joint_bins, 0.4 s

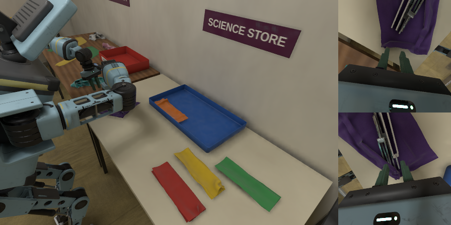R joints 113 3 -89 82 84 -88 -11, 492 62 77, 1 4 -100, 100 0 1, 31. L joints 133 58 -112 119 93 -67 -16, 461 241 87, 7 -17 -98, -96 -27 -2, 28. Torso joints 373. Base. Camera 105 -842 714, 53 58 -62, 75 -66 2

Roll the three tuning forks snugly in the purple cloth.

127 111 119 124 126 130 142 73 126 129 128 109 137 132 132 65 127 128 128 128
